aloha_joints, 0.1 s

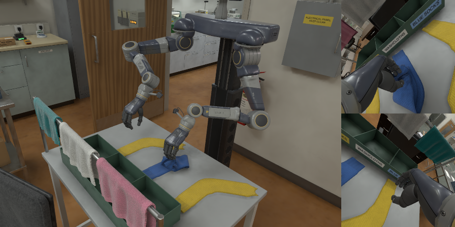R joints 31 77 -107 97 -144 65 -98, 518 -81 154, 0 0 -100, 100 2 0, 33, tips 15 23 124, 21 70 125, 4 71 125, -13 71 122, -28 73 109. L joints 67 28 -104 102 2 -65 43, 453 125 65, 0 0 -100, -100 6 0, 20, tips 15 -29 124, 21 -64 126, 4 -65 126, -12 -65 121, -28 -67 109. Torso joints 677. Base. Camera 1133 829 794, -61 -65 -46, -74 67 4
[1.161, 0.481, -1.816, 1.775, 0.041, -1.139, 0.744, 0.21, 0.015, -0.029, 0.124, 0.021, -0.064, 0.126, 0.004, -0.065, 0.126, -0.012, -0.065, 0.121, -0.028, -0.067, 0.109, 0.547, 1.336, -1.873, 1.696, -2.519, 1.142, -1.702, 0.34, 0.015, 0.023, 0.124, 0.021, 0.070, 0.125, 0.004, 0.071, 0.125, -0.013, 0.071, 0.122, -0.028, 0.073, 0.109, 0.677, 0.000, 0.000, 0.000]

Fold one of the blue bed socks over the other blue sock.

[1.065, 0.496, -1.705, 1.770, 0.096, -1.198, 0.716, 0.21, 0.015, -0.029, 0.124, 0.021, -0.065, 0.125, 0.004, -0.065, 0.126, -0.013, -0.065, 0.122, -0.028, -0.067, 0.109, 0.547, 1.336, -1.873, 1.694, -2.519, 1.141, -1.703, 0.34, 0.015, 0.023, 0.124, 0.021, 0.071, 0.125, 0.004, 0.071, 0.125, -0.013, 0.071, 0.122, -0.027, 0.073, 0.109, 0.677, 0.000, 0.000, 0.000]
